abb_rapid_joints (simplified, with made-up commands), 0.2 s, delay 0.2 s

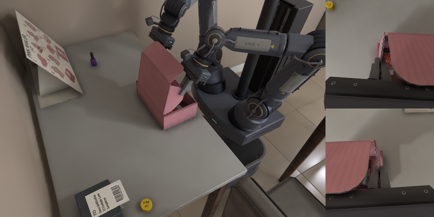R joints -21 -3 10 103 -31 65 30, 419 -147 181, 49 4 -87, 9 -100 0, 2. L joints -79 4 -39 101 -33 66 44, 412 86 181, 50 -2 -87, -2 -100 0, 2. Torso joints 264. Base. Camera 784 627 800, -32 -59 -74, -88 47 1
T_ROB_R: MoveAbsJ [-21.4,-2.9,9.5,102.6,-31.0,64.7,30.3], v10, fine, tool0;
T_ROB_R: g_MoveTo 2.4;
T_ROB_L: MoveAbsJ [-78.7,4.3,-39.2,100.6,-32.8,66.3,44.1], v10, fine, tool0;
T_ROB_L: g_MoveTo 2.3;
Set_torso [264.4];
Set_base [0.0,0.0,0.0];

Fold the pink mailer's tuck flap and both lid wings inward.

T_ROB_R: MoveAbsJ [-22.4,-2.0,11.8,102.9,-35.6,67.6,43.6], v50, fine, tool0;
T_ROB_R: g_MoveTo 0.3;
T_ROB_L: MoveAbsJ [-83.2,8.6,-43.3,99.2,-31.8,66.5,50.3], v100, fine, tool0;
T_ROB_L: g_MoveTo 0.0;
Set_base [-0.1,0.1,0.0];
